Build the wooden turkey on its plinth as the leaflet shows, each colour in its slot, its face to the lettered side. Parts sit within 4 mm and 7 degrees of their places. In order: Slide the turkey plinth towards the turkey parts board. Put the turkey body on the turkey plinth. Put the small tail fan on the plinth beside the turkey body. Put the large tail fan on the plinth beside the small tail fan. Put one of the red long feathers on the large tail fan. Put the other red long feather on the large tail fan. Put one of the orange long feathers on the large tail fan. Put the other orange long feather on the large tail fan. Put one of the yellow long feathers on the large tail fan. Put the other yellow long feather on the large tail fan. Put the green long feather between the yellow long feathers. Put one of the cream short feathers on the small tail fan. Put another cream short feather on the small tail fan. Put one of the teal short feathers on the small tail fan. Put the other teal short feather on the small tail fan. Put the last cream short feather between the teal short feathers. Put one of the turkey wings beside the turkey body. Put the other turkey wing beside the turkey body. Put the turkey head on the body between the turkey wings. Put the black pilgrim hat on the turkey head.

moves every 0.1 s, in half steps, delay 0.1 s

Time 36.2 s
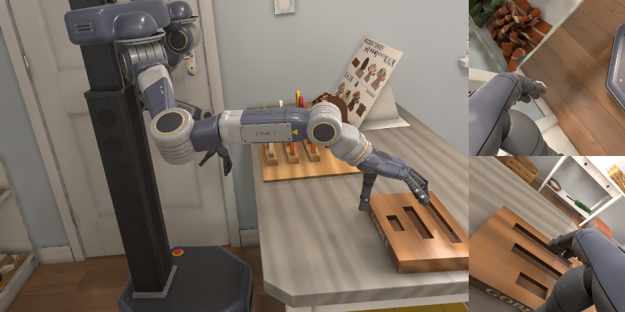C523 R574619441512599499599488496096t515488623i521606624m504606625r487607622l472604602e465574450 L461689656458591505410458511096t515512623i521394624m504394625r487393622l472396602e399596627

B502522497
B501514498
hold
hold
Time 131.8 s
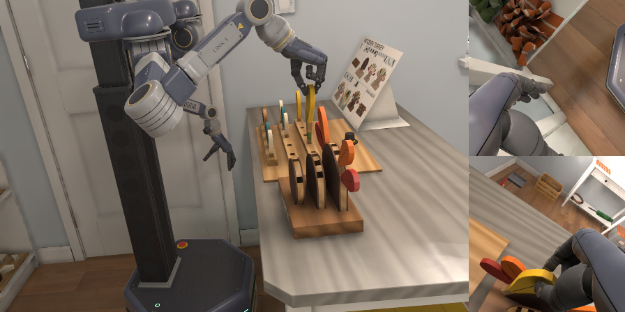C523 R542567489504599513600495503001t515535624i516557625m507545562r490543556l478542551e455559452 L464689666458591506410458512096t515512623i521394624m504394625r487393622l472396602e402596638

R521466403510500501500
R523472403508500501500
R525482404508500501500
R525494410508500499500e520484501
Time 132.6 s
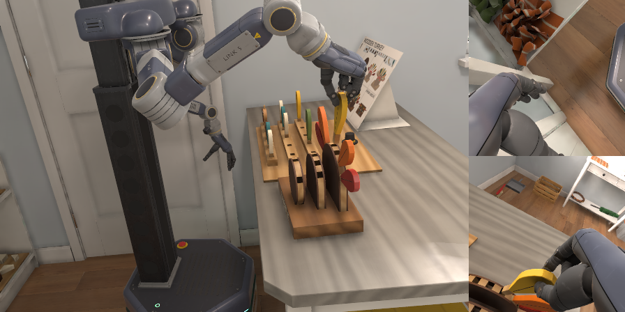C523 R552566453503597526600496504001t515535624i516557625m507545562r489543556l478542551e460556453 L464689666458591506410458512096t515512623i521394624m504394625r487393622l472396602e402596638

R500516506
R496504504
hold
R498498502
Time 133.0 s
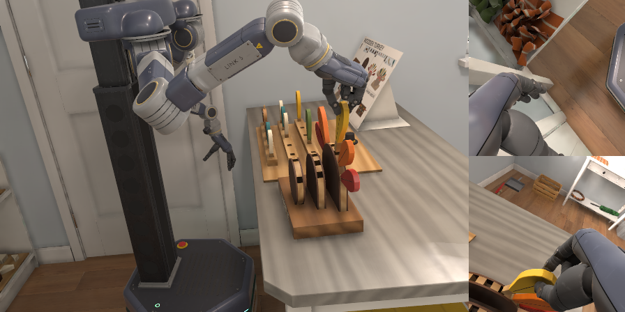C523 R552570453503597525600496503001t515535624i516557625m507545562r489543556l478542551e459559453 L464689666458591506410458512096t515512623i521394624m504394625r487393622l472396602e402596638

hold
hold
R498498504
R498496504
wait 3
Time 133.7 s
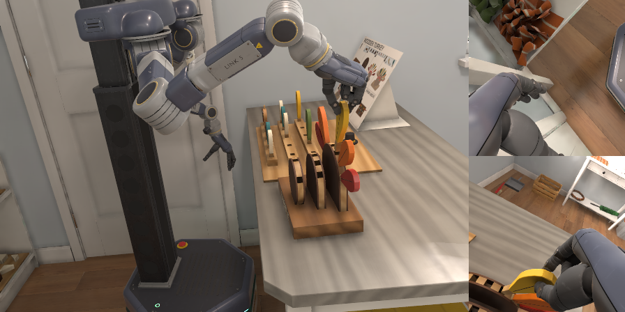C523 R553570453503597525600496503001t515535624i516557625m507545562r489543556l478542551e459559453 L464689666458591506410458512096t515512623i521394624m504394625r487393622l472396602e402596638

R498500504
R498506504502504498500
R498508504502506498500
R496508504
R498508506
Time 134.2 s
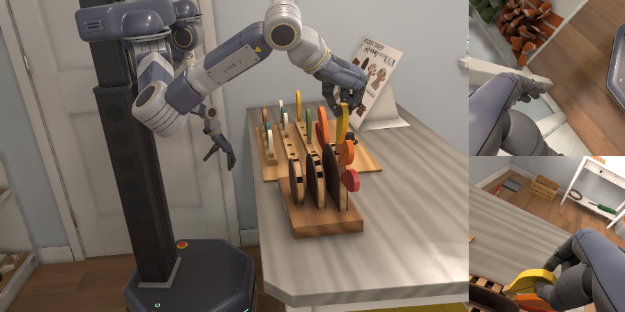C523 R553571454505596526600495500001t515535624i516557625m507545562r489543556l478542551e458560453 L464689666458591506410458512096t515512623i521394624m504394625r487393622l472396602e402596638

R498510506
R498508506
R498508506
R497508508
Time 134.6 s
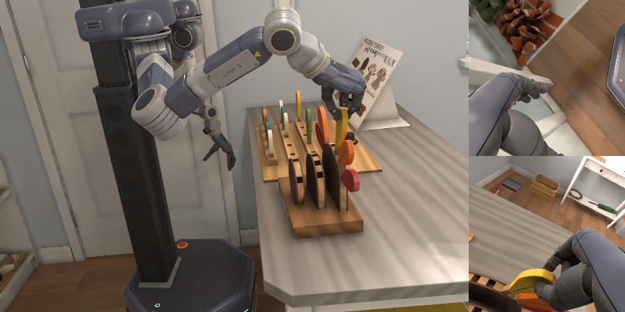C523 R552573455505596526600495500001t515535624i516557625m507545562r489543556l478542551e458562453 L464689666458591506410458512096t515512623i521394624m504394625r487393622l472396602e402596638

R497508508
R498508506
R500508506
R500508506
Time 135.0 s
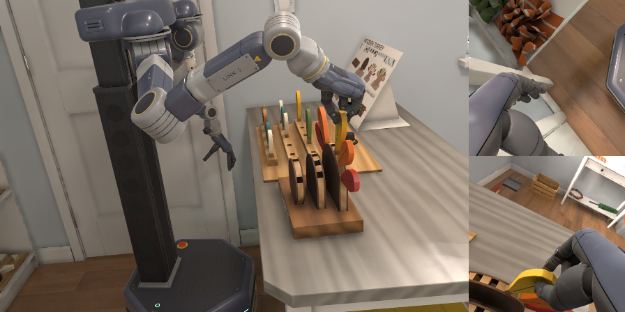C523 R552576456505596526600495500001t515535624i516557625m507545562r489543556l478542551e457564454 L464689666458591506410458512096t515512623i521394624m504394625r487393622l472396602e402596638

R498508506
R498508506
R498508506
R498506506
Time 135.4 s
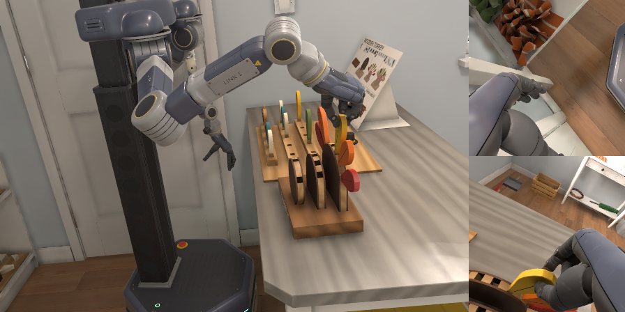C523 R553578457505596526600495500001t515535624i516557625m507545562r489543556l478542551e457565454 L464689666458591506410458512096t515512623i521394624m504394625r487393622l472396602e402596638

R498498500
hold
hold
hold
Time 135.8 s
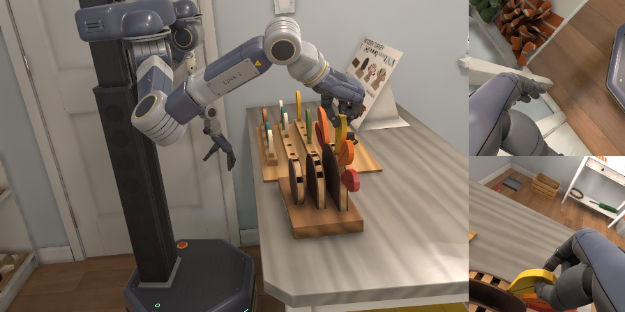C523 R553578456505596526600495500001t515535624i516557625m507545562r489543556l478542551e457565454 L464689666458591506410458512096t515512623i521394624m504394625r487393622l472396602e402596638

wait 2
Rt501508498i501492498
R498500502t500501500i500499500
Rt500499500i500501500
R498498502t500498500i500502500
R498494500t500497500i499503500
R498488498t500494500i499507500m500500502r500499501l500499501
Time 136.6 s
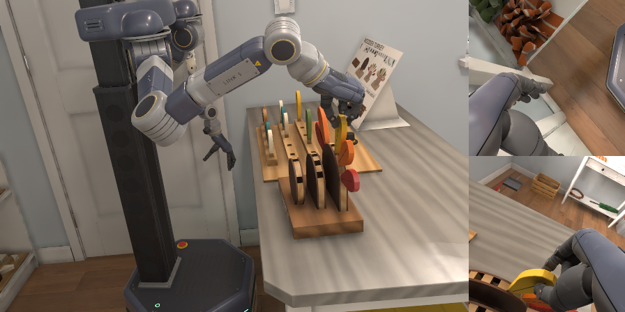C523 R552578456505596526600495500004t515533624i516559625m507545562r489543556l478542551e457566454 L464689666458591506410458512096t515512623i521394624m504394625r487393622l472396602e402596638

R499472492t500491500i499510500m500497504r500499502
R496458494m500500505r500498506l501498505
R494472530i500505500m500498505r500499504l501499504
R493492574498500500500m499500507r500499507l501499506
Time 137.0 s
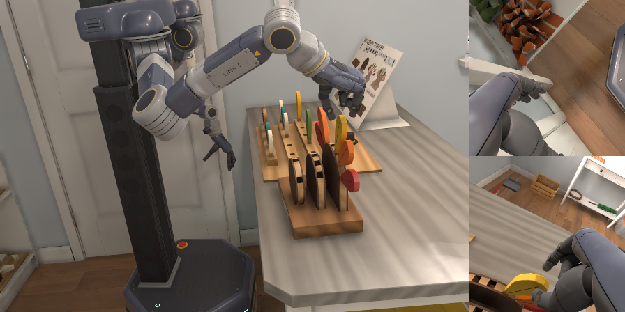C523 R552572455505596526600495500017t515524624i515569626m507544567r490541560l478540554e458562453 L464689666458591506410458512096t515512623i521394624m504394625r487393622l472396602e402596638

R491504598e490514501
R490506606498502500500m500501504r500499503l501499503e494512502
R490510608r500500502e502514504
R490510608498500500500l500500501e512510507
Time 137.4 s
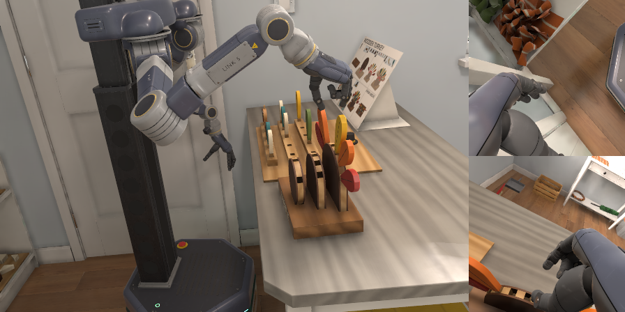C523 R551573477505597525600495499018t515523624i515570626m506543573r490540565l479539559e456565454 L464689666458591506410458512096t515512623i521394624m504394625r487393622l472396602e402596638

R492510608e520506507
R492512610e525502508
R492512608498500500500
R494514606
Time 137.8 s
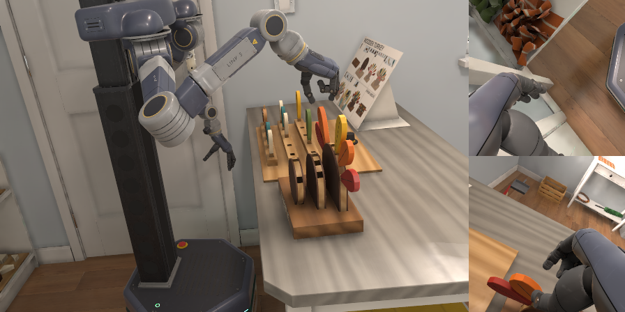C523 R549576500505597523600495500019t515523624i515570626m507543574r490541566l478539560e460567455 L464689666458591506410458512096t515512623i521394624m504394625r487393622l472396602e402596638

R496518606498500500500
R498520606498500500500e557492520
R502524604498500500500e562488525
R505524603496500500500
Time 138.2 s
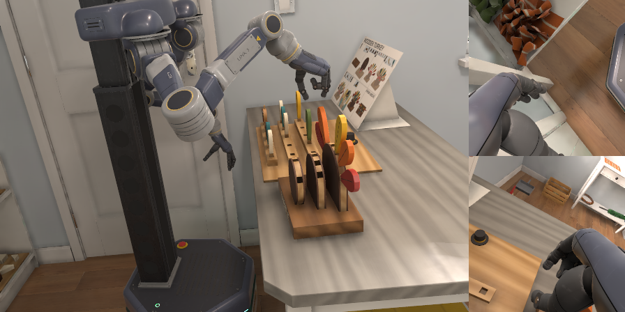C523 R549580524505598521600495499019t515523624i515570626m507543574r490541566l478539560e471566459 L464689666458591506410458512096t515512623i521394624m504394625r487393622l472396602e402596638

R504520605
R502512606498500500500
R500508606498500500500e578482560
R498506606498500500500e575478566
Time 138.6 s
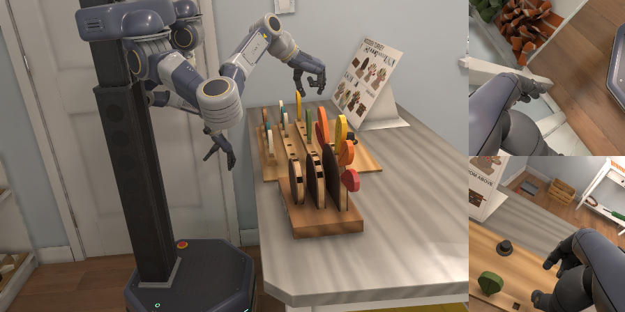C523 R551584547505598519600495499019t515523624i515570626m507543574r490541566l478539560e488564469 L464689666458591506410458512096t515512623i521394624m504394625r487393622l472396602e402596638

R496506606498500500500e571482573
R496508608498500498500e566486585
R496510606496500498500e560486591
R496514604e551488596
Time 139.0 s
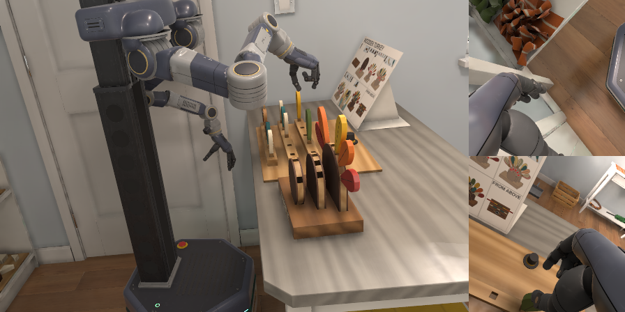C523 R551586570505598517600495499019t515523624i515570626m507543574r490541566l478539560e504560485 L464689666458591506410458512096t515512623i521394624m504394625r487393622l472396602e402596638

R496516604498500500500e541494595
R496518604e533494599
R496520604e525494600
R497522602498500500500
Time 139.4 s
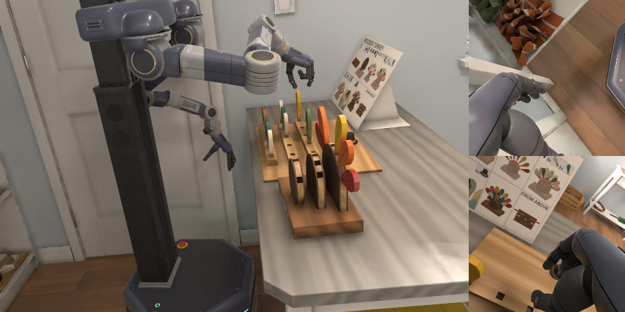C523 R551590594505599515600495499019t515523624i515570626m507543574r490541566l478539560e514558506 L464689666458591506410458512096t515512623i521394624m504394625r487393622l472396602e401596638

R495522596
R496522586
R498518562500500498500e498500558
R497512536e498498534
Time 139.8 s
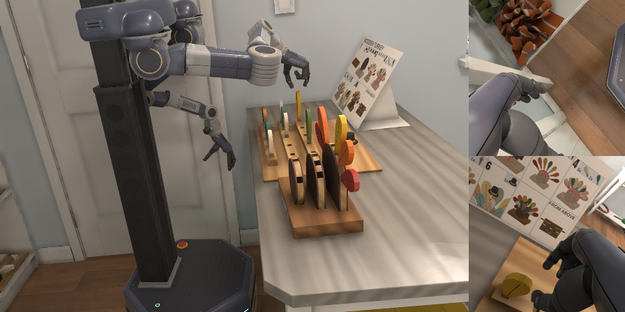C523 R550596614504599514600496500019t515523624i515570626m507543574r490541566l478539560e516558527 L464689666458591506410458512096t515512623i521394624m504394625r487393622l472396602e401596638

R497506514e499498516
R498502502
hold
hold
hold
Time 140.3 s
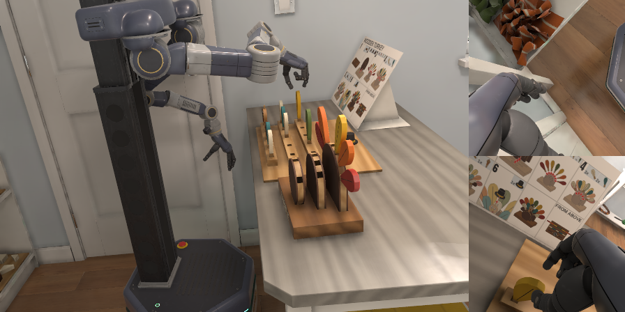C523 R550597618505599514600495500019t515523624i515570626m507543574r490541566l478539560e516558532 L464689666458591506410458512096t515512623i521394624m504394625r487393622l472396602e402596638

hold
R496498496
hold
R498500496
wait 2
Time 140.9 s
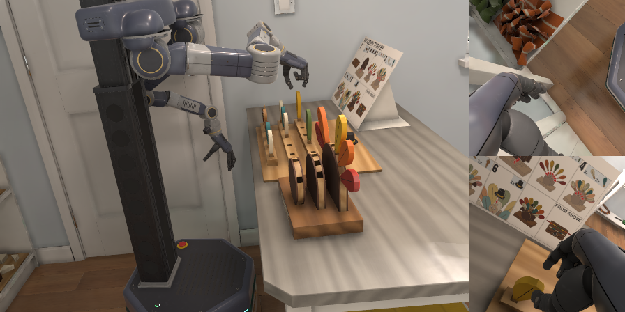C523 R550597617505599514600495500019t515523624i515570626m507543574r490541566l478539560e516558532 L464689666458591506410458512096t515512623i521394624m504394625r487393622l472396602e402596638

hold
R498512498t500505500i500494500
R498528498500498500500
R498534498i500494500
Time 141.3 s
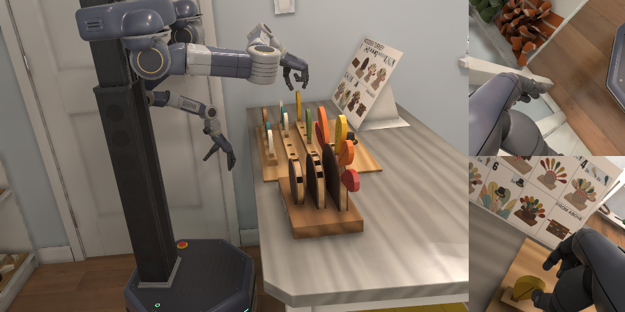C523 R550599617505599514600495500015t515526624i515567626m507543574r490541566l478539560e516559532 L464689666458591506410458512096t515512623i521394624m504394625r487393622l472396602e402596638

R498534498t500504500i500494500
R498526500t500504500i500494500
R498514498t500504500i501494500
R498504498t500504500i501494500
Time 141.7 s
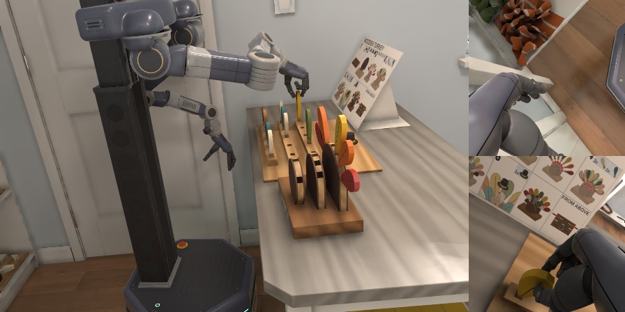C523 R550606617505599514600495500006t515531624i515560626m507544574r490541566l478539560e515563531 L464689666458591506410458512096t515512623i521394624m504394625r487393622l472396602e402596638

Rt500504500i501494500
Rt500502500
Rt501505499i501494498r500500499
Rt501510496i502489495m500500497r500500497l501500497
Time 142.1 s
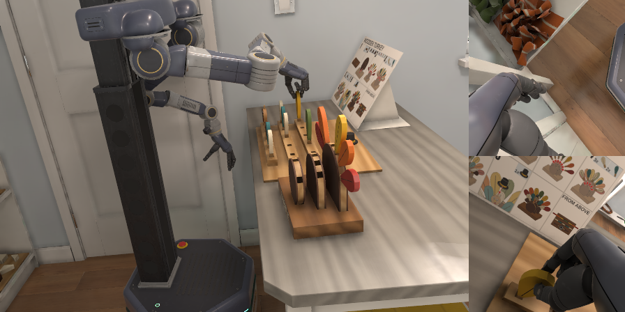C523 R550606617505599514600495500003t515532625i516556627m507544574r490541566l478539560e515563531 L464689666458591506410458512096t515512623i521394624m504394625r487393622l472396602e402596638

Rt501515495i502486494
R498494498m500500497r500500497
R498488498m500500497r500500497l501501497
R498474500t502514496i502486495m500500497
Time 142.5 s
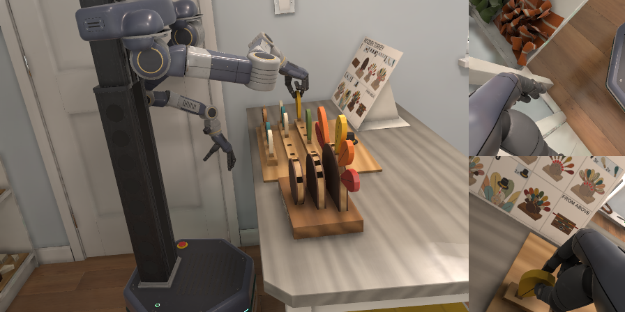C523 R550606617505599514600495500001t515533624i516555625m507544570r490541563l479539557e515563531 L464689666458591506410458512096t515512623i521394624m504394625r487393622l472396602e402596638

R496460496m500500497r500500497l500500498e506476498
R497444482498500498500m500500497r500501497l500500498e509466489
R499432464496500500500
R498428444494500500500m500500497r500501497l500501498
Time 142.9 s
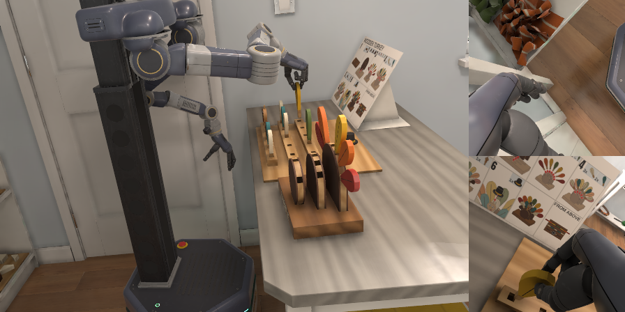C523 R550596615506599513600494500001t515534624i516555626m507544566r490541559l479540553e516558530 L464689666458591506410458512096t515512623i521394624m504394625r487393622l472396602e401596638

R499434426494500500500
R498442414494498500500e501470436
R499446410492498501500m500501498r500501499l500501499e497468430
R499452408492500501500
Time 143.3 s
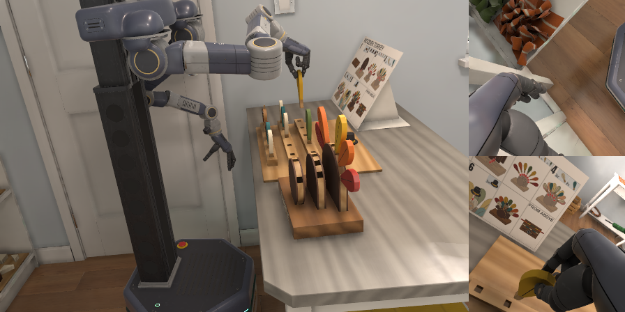C523 R550582598506599508600494501001t515533624i516555626m507544564r490542557l478541552e517552518 L464689666458591506410458512096t515512623i521394624m504394625r487393622l472396602e401596638

R499456408492500499500
R499458406490500499500
R499460406490500501500e479478430 Le500500500
R499460406490498501500e475476428
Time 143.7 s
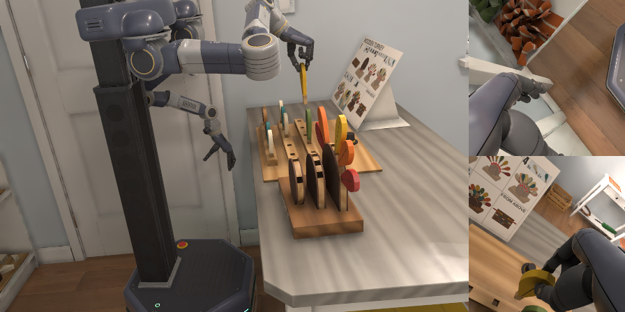C523 R550573577506600502600494502001t515533624i516555626m507545563r490542556l478542551e514548503 L464689666458591506410458512096t515512623i521394624m504394625r487393622l472396602e402596638

R499460406490498499500e469480430
R499458406490500499500
R499458406490500501500
R499458406490500501500
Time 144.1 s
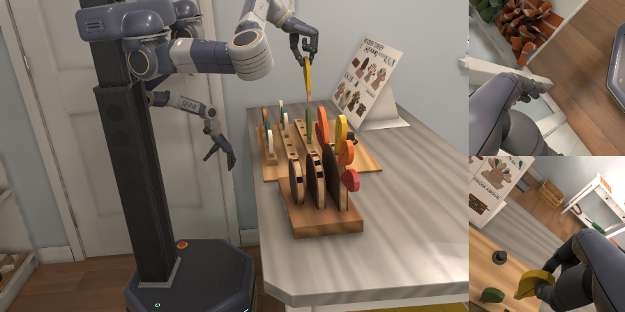C523 R551564556506600495600494503001t515533624i516555626m507545563r490542556l478542551e507543488 L464689666458591506410458512096t515512623i521394624m504394625r487393622l472396602e401596638

R499458408490500499500e460482445
R499458408490500499500e450468440
R499460406492500499500e442460442
R499464406492500501500e442472446
